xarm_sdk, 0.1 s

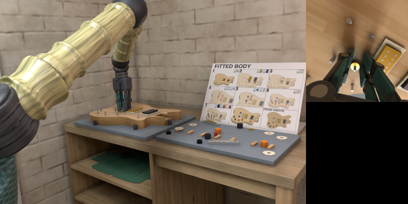R 857 36 961, -1 0 -100, 0 -100 0, 24. Camera -277 -815 1257, 84 51 -20, 50 -86 -6
arm.set_servo_cartesian([856.7, 36.0, 960.6, 179.7, 0.5, 0.3])
arm.set_gripper_position(182)

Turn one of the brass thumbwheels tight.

arm.set_servo_cartesian([855.0, 42.8, 961.5, 179.9, 0.3, 28.2])
arm.set_gripper_position(183)
